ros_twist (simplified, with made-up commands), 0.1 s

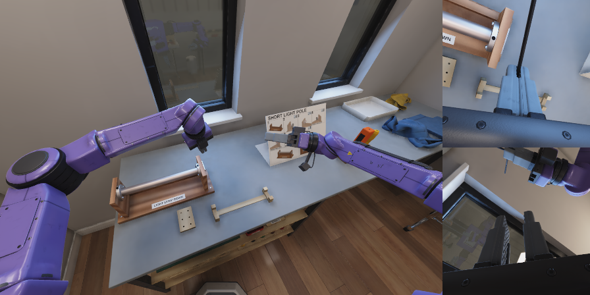R 569 -171 379, 27 96 -5, -71 24 66, 22. L 584 75 302, 30 -8 -95, 49 -85 22, 3. Base. Head 0 45. Camera 132 0 761, 71 0 -71, 0 -100 0

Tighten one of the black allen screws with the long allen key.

right_twist: {linear: {x: 0.000, y: 0.000, z: 0.000}, angular: {x: 0.00, y: 0.00, z: 0.00}}
right_gripper: {position: 0.022}
left_twist: {linear: {x: 0.040, y: 0.057, z: -0.139}, angular: {x: -0.11, y: 0.60, z: 1.54}}
left_gripper: {position: 0.000}
cmd_vel: {linear: {x: 0.000, y: 0.000}, angular: {z: 0.00}}
head: {pan: 0.00, tilt: 0.00}
